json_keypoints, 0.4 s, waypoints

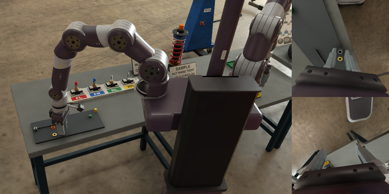R 269 -365 229, 0 0 -100, 0 100 0, 94. L 149 554 47, 0 -1 -100, -97 22 0, 27. Base. Camera -859 378 1013, 78 -15 -60, -12 -99 9
{"right": {"points": [268.7, -364.7, 349.3, 268.5, -421.7, 229.3, 268.5, -307.7, 229.2]}, "left": {"points": [149.1, 555.1, 166.6, 126.6, 559.3, 46.5, 172.1, 548.9, 46.7]}, "base": [0.0, 0.0, 0.000]}

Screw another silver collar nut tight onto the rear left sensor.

{"right": {"points": [269.0, -364.8, 349.2, 268.8, -421.8, 229.1, 268.8, -307.8, 229.2]}, "left": {"points": [151.1, 554.3, 147.0, 128.3, 559.1, 27.0, 173.7, 548.6, 27.0]}, "base": [0.1, 0.3, 0.000]}
